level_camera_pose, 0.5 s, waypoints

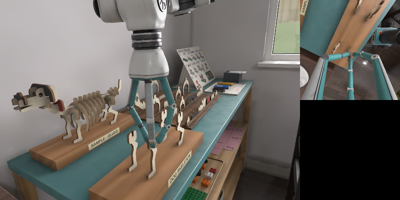R -5 221 413, 1 100 0, 85 0 -53, 12, tips 0 -9 199, 11 9 200, -11 9 200. Base. Camera 342, -1 29 96, 100 5 0
R499555353501600500585500447012t500500500i500500500m500500500 B500500500

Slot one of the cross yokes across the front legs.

R502539367501600500585500447024t500491500i505501499m496501499
